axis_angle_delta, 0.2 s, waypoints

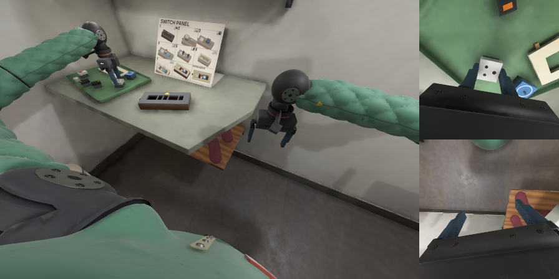R 531 -13 806, -2 -1 -100, -21 98 0, 110. L 618 819 839, 0 0 -100, 88 47 0, 44. Base. Camera 131 37 1197, 61 27 -74, 41 -91 0

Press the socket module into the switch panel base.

left position: 0.0 0.0 0.0; gripper: 3.4
base: 0.0 0.0 0.0
